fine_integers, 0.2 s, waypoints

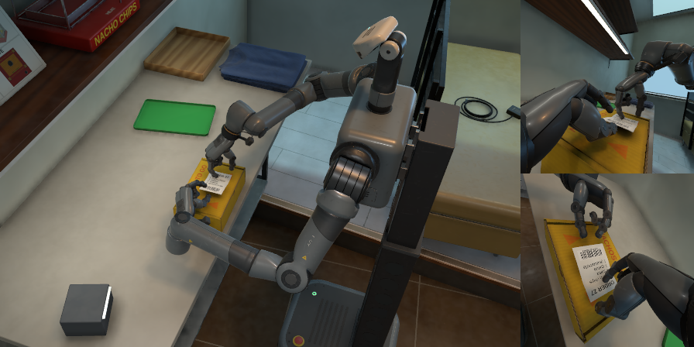R 507 -5 975, -15 -11 -98, 78 60 -18, 24, tips 17 18 124, 26 74 125, 6 43 75, -13 40 66. L 516 124 991, -23 -86 -46, -71 47 -52, 9, tips 17 -28 124, 25 -64 125, 6 -43 74, -13 -40 66. Base. Camera -14 1153 2205, 23 -68 -70, -94 -34 2
50662,-536,97495,-13397,-27367,2436,2407,1682,1822,12375,2602,7428,12489,560,4329,7514,-1312,4037,6639,51609,12416,99082,7620,-21446,11323,885,1683,-2842,12371,2507,-6426,12476,560,-4327,7437,-1313,-4043,6627,0,0,0

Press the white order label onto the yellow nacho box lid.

50700,-704,96488,-13389,-27239,2783,3005,1691,1861,12407,2687,8659,12550,560,4320,7513,-1310,4037,6629,51703,14643,99424,7677,-21460,10974,892,1671,-2801,12372,2494,-6392,12477,560,-4361,7399,-1326,-4044,6607,-2,0,0
